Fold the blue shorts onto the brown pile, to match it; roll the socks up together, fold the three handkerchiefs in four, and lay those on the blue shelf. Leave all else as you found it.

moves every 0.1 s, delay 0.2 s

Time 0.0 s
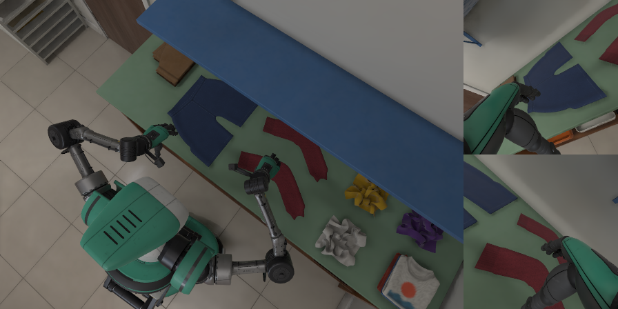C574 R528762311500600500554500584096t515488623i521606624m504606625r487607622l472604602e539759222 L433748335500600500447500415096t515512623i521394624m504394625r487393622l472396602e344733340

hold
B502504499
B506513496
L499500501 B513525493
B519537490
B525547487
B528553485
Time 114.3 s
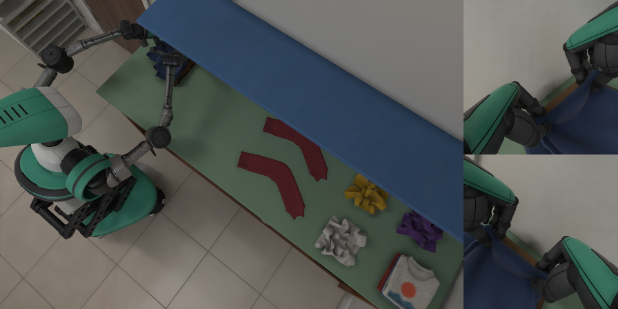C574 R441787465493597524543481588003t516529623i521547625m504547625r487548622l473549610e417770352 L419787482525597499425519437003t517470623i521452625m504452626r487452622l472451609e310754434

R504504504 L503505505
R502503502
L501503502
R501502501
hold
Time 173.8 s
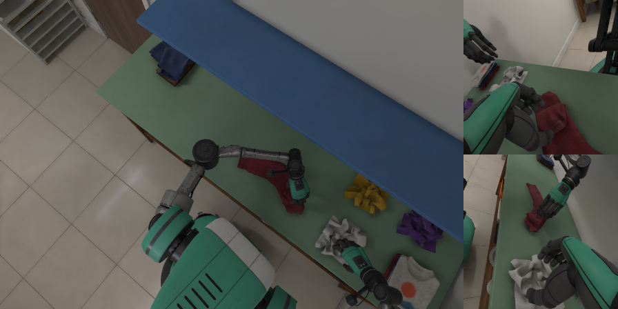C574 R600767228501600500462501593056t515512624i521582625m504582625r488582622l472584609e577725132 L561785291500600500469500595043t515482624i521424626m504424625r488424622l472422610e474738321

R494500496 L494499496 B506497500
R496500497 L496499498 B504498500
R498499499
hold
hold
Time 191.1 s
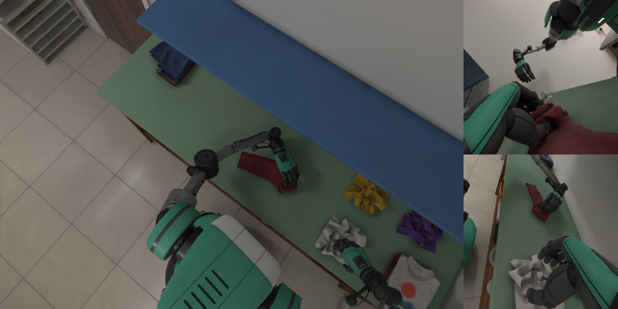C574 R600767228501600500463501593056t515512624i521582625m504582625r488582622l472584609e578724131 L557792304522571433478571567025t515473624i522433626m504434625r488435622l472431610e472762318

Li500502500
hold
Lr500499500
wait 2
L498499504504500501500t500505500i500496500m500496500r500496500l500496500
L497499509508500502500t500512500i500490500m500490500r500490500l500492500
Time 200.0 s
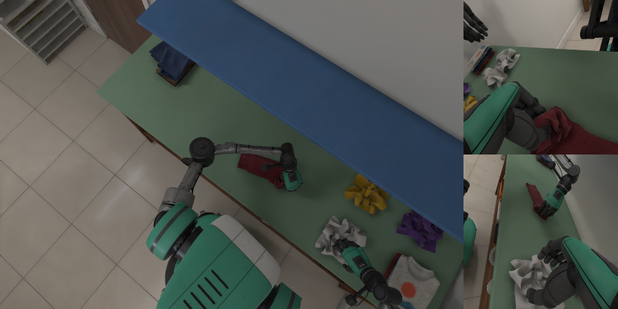C574 R599767228501600500463501593056t515512624i521582625m504582625r488582622l472584609e578724131 L558797302499600504463496593005t515474623i521454624m504454625r487453622l472451609e470744325

hold
Lt505459481
Lt505459481
Li497522488
hold
L500502499
Lt505459481
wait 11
L500498500496499499500
L499494502493499497500
L498489505489498495500
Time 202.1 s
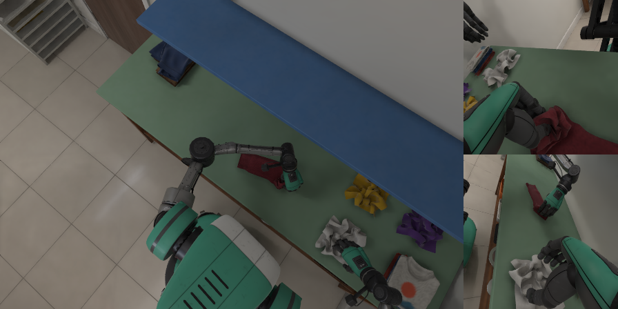C574 R600767228501600500463501593056t515512624i521582625m504582625r488582622l472584609e578724131 L558796302499600504463496593004t515472624i521453625m503453625r487453622l472451609e470744325

L497486507487498494500
L496486509485497494500
L495487510485497494500
L495489511486495494500
L494491513487494493500
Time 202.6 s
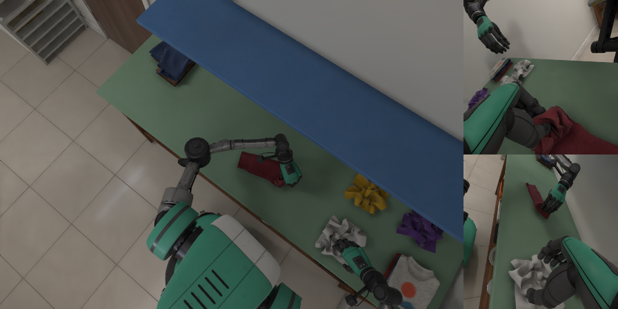C574 R600767228501600500463501593056t515512624i521582625m504582625r488582622l472584609e578724131 L557790304508598482460520590003t515471623i521453625m503453626r487453622l472451609e465748325

L492493515487493493500
L491495516487492493500
L490497515488492493500e479509500
L489500514488491493500
L489503514489490493500
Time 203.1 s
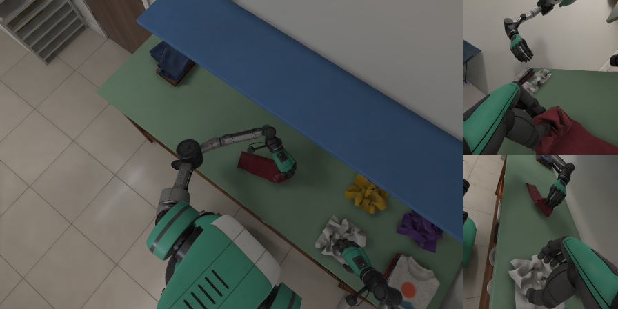C574 R600767228500600500463501593056t515512624i521582625m504582625r488582622l472584609e578724131 L554786310523589462455545577003t515470623i521452625m503452626r487453622l472451609e456754326

L488506513490489493500
L487508512491488493500m502513492
L487509512492488493500
L488509511493490494500
L489509508495491495500e481514490
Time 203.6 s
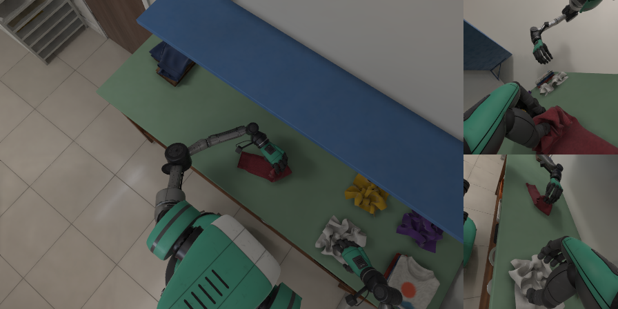C574 R600767228500600500463501593056t515512624i521582625m504582625r488582622l472584609e578724131 L549788317542578453449563558003t514470623i521452625m504452626r487453622l472451609e444760324

L491507506496493497500e485512491
L493506505498495498500
L496503502499497499500
hold
L500500500
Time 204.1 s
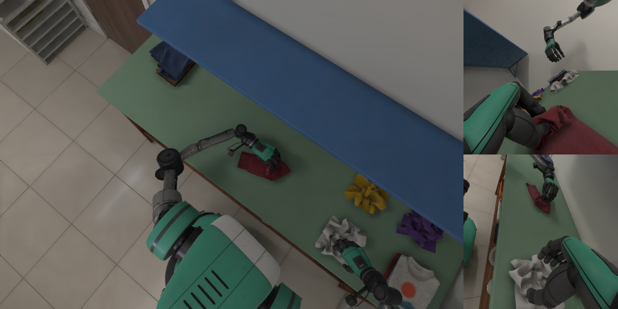C574 R600767228501600500463501593056t515512624i521582625m504582625r488582622l472584609e578724131 L544791321553571454446570547003t514470623i521452625m504451626r487452622l472451609e435766320

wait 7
Lt505465484i497520490m501511493r500499500l500498500
Lt503480494i500501499m500498498r500490501l499493501
Lt501499500i500486501m500486500r500485500l499483501
Lt501507501i499481500m501482499r500484499l500481500
Lt501511502i499480500m501483499r501491499l501487499
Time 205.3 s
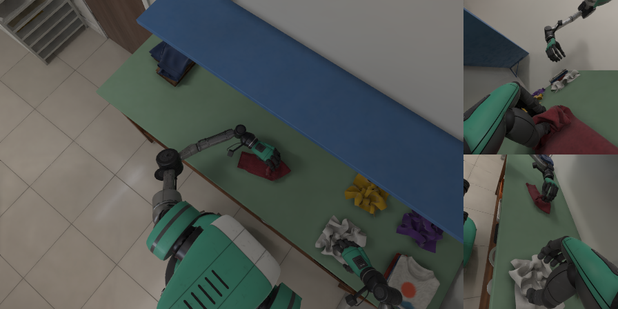C574 R600767228501600500463501593056t515512624i521582625m504582625r488582622l472584609e578724131 L544791321553571454446571546005t514468623i522448626m504447626r487446623l472446610e434766320

Lt500509501i499487499m500490499r500492499l501492499
Lt500503500i500497499m500497499
Lm500501500r500496500
Li500503500
Lt500498500i500499500m500499500r500501500l500501500
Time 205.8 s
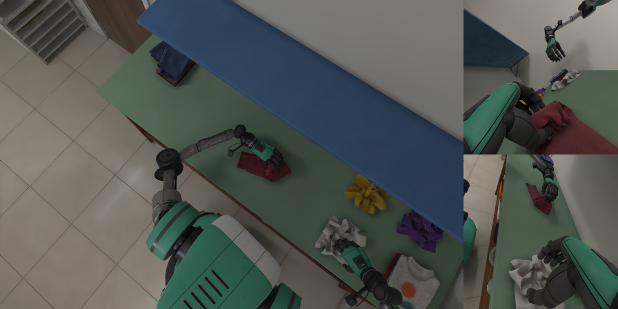C574 R600767228501600500463501593056t515512624i521582625m504582625r488582622l472584609e578724131 L544792321553571454446571546032t515476624i521429625m504430625r487430621l472428609e434766320

Lt500493499i500501500m500500499r500503500l500503500
Lt501489498i500503499m500501499
Lt501488497i500505499m500503499
Lr500501500l500502500
Lt500498500i500501500m500501500r500502500
L499500500t499502501
L497499502502499502500t499507502i500496501m500497501r500498500l500497500
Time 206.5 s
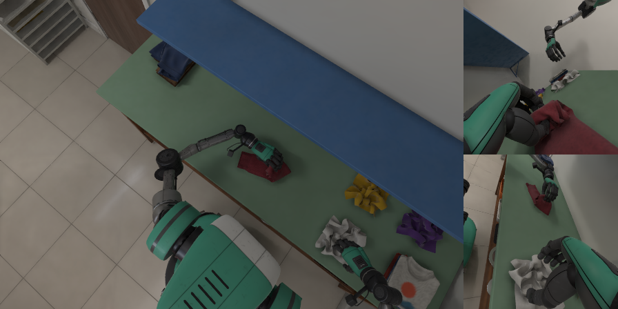C574 R600767228501600500463501593056t515512624i521582625m504582625r488582622l472584609e578724131 L544792321553571454446571546016t516464621i521433624m504432624r487433622l472431609e434766320

L494499504504497504500t499515502i500491501m500492501r500490500l500491501
L490498506506495507500t499519502i500488501m500489501r500488500l500487500
L487498506507493509500t500515501r500489500
L487496506508493511500l501494499
L488496505508494512500
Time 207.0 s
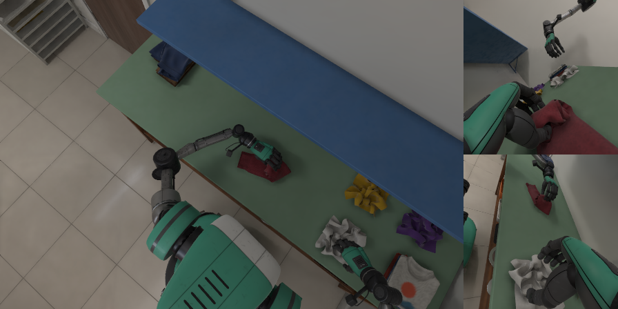C574 R600767228500600500463501593056t515512624i521582625m504582625r488582622l472584609e578724131 L541792323550577461439563547043t515481624i521423625m504423625r487424622l472421610e428762321

L489495505508495512500l500499500
L490494504508495512500t500501500
L490490504507495511500
L489488503506496511500
L490486502506497510500
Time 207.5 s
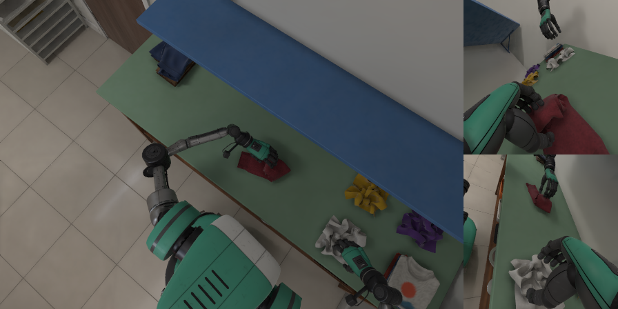C574 R600767228500600500463501593056t515512624i521582625m504582625r488582622l472584609e578724131 L536790326538590476424544548050t515486624i521421625m504420625r487420622l472418609e423754323

L492486501505497509500
L494487501503498506500e496487502
L495490501502499504500
hold
L499498500501500501500
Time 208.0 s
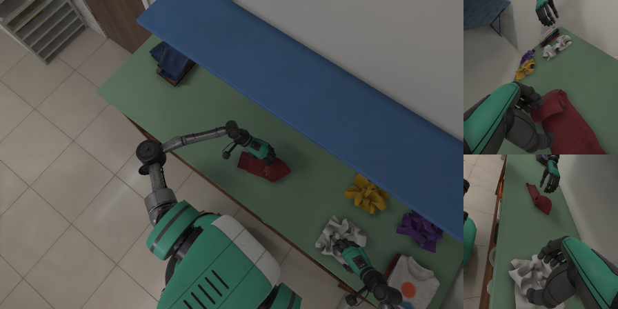C574 R600767228500600500463501593056t515512624i521582625m504582625r488582622l472584609e578724131 L531784328524596487415527546051t515486624i521421625m504420625r487420622l472418609e420747324

hold
hold
R499500501 L499500500
R498500506501498501500 L493498502500499500500
R495500513502497502500 L484496505500498501500
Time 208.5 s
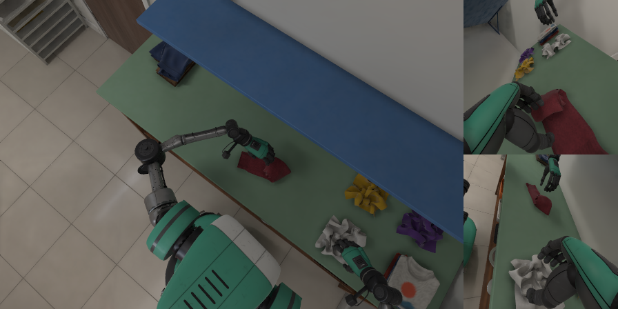C574 R600767228501600500463501593056t515512624i521582625m504582625r488582622l472584609e578724131 L530783328522597489415524546051t515486624i521421625m504420625r487420622l472418609e420745324

R493501522504495503500 L473494509500498502500
R490501529505493503500 L466493512500497502500
R489501532505492503500 L462492513501497502500
R489501532505492504500 L461492513501497502500
R490501531506492504500 L461491513501497502500
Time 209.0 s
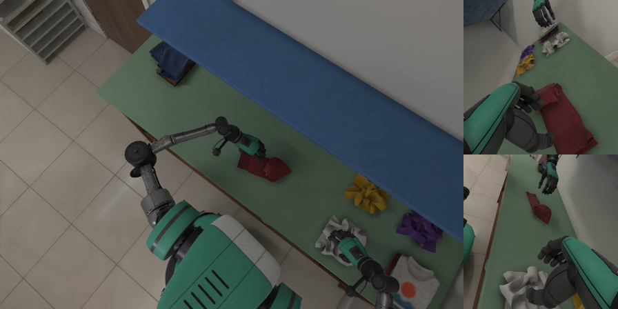C574 R596768240496600506454493589056t515512624i521582625m504582625r488582622l472584609e586727138 L516780333520598490412522542051t515486624i521421625m504420625r487420622l472418609e409741320

R490501531506492504500 L462491513500497502500
R490501532506492504500 L462491513500497502500
R489501532506492504500 L462492513500497503500
R489501532506493504500 L462492513500497503500
R490501532506493503500 L462492513500497502500
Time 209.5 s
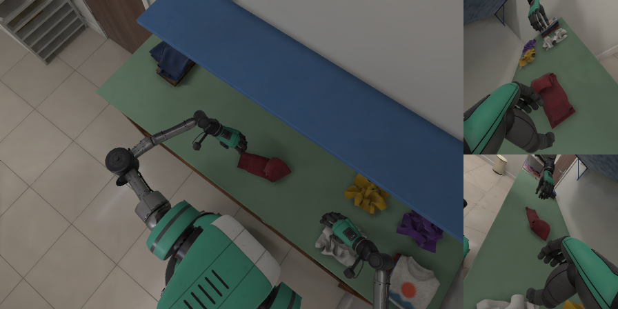C574 R591768255488598513444482581056t515512624i521582625m504582625r488582622l472584609e594730149 L498776339518598493409519538051t515486624i521421625m504420625r487420622l472418609e398735313

R490501532505492503500 L461492513501497502500
R490501531505492504500 L462492513501497502500
R491501529505493504500 L466493512500497502500
R492501525505494503500e507504525 L470494510500497502500
R494501519504496502500e504504518 L477495508
